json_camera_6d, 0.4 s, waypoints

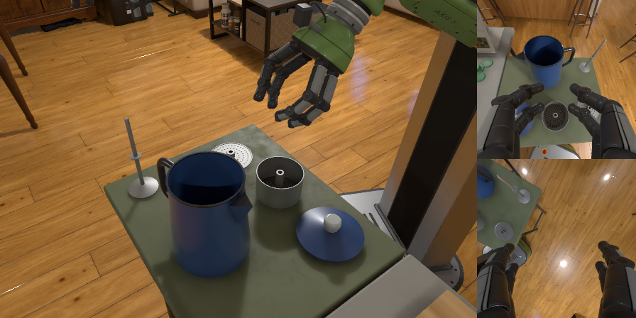R -247 -299 731, -5 80 60, -90 -29 32, 126, tips 18 -74 147, 18 74 147, -18 74 147, -18 -74 147. L 62 -82 588, -58 76 28, -51 -61 60, 39, tips 18 28 147, 18 -27 146, -18 -27 146, -18 27 146. Camera 545, -1 -75 -66
{"right": {"position": [-0.247, -0.299, 0.731], "rotation": [-0.426, 0.526, -0.736, -0.904, -0.288, 0.317], "gripper": 0.126, "thumb": [0.018, -0.074, 0.147], "index": [0.018, 0.074, 0.147], "middle": [-0.018, 0.074, 0.147], "ring": [-0.018, -0.074, 0.147]}, "left": {"position": [0.062, -0.082, 0.588], "rotation": [-0.634, -0.204, -0.746, -0.512, -0.612, 0.602], "gripper": 0.039, "thumb": [0.018, 0.028, 0.147], "index": [0.018, -0.027, 0.146], "middle": [-0.018, -0.027, 0.146], "ring": [-0.018, 0.027, 0.146]}}

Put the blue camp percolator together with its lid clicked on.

{"right": {"position": [-0.247, -0.298, 0.730], "rotation": [-0.425, 0.525, -0.737, -0.904, -0.289, 0.315], "gripper": 0.126, "thumb": [0.018, -0.074, 0.147], "index": [0.018, 0.074, 0.147], "middle": [-0.018, 0.074, 0.147], "ring": [-0.018, -0.074, 0.147]}, "left": {"position": [0.068, -0.025, 0.645], "rotation": [-0.611, -0.366, -0.703, -0.423, -0.600, 0.679], "gripper": 0.039, "thumb": [0.018, 0.028, 0.147], "index": [0.018, -0.028, 0.146], "middle": [-0.018, -0.028, 0.146], "ring": [-0.018, 0.028, 0.146]}}
